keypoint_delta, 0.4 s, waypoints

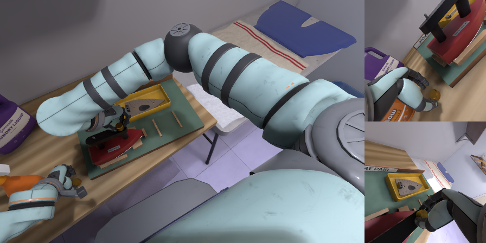R -182 482 271, 0 100 0, 64 0 76, 15, tips 13 23 104, 18 50 105, 3 51 105. L -331 586 125, 0 100 0, 47 0 -88, 35, tips 13 -16 105, 17 -63 106, 4 -63 105. Base. Camera 619, 3 86 51, 100 -3 0

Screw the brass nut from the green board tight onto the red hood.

R502500500502501526498501473t502514496i499492498m500495498 L502519500493500512507500486t500494500i500511500m500508500 B500500500
